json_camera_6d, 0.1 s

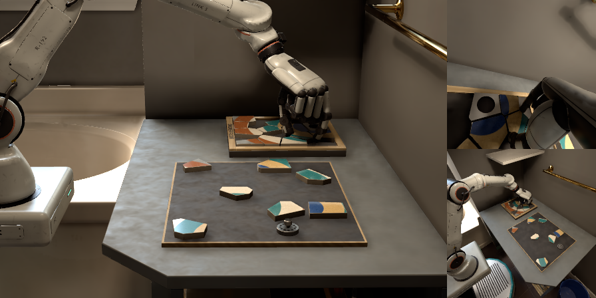R 192 -41 1685, 0 95 31, 83 18 -53, 32, tips 21 30 177, 21 103 178, 9 64 89, -14 61 80, -31 60 72. Base. Camera 535, 0 -95 -32
{"arm": {"position": [0.192, -0.041, 1.685], "rotation": [0.557, -0.259, 0.789, 0.830, 0.175, -0.529], "gripper": 0.032, "thumb": [0.021, 0.030, 0.177], "index": [0.021, 0.103, 0.178], "middle": [0.009, 0.064, 0.089], "ring": [-0.014, 0.061, 0.080], "little": [-0.031, 0.060, 0.072]}, "base": [0.000, 0.000, 0.000]}

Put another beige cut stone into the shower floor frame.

{"arm": {"position": [0.192, -0.042, 1.685], "rotation": [0.558, -0.260, 0.788, 0.830, 0.175, -0.530], "gripper": 0.017, "thumb": [0.021, 0.042, 0.175], "index": [0.022, 0.092, 0.176], "middle": [0.009, 0.064, 0.089], "ring": [-0.015, 0.061, 0.080], "little": [-0.030, 0.059, 0.073]}, "base": [0.000, 0.000, 0.000]}
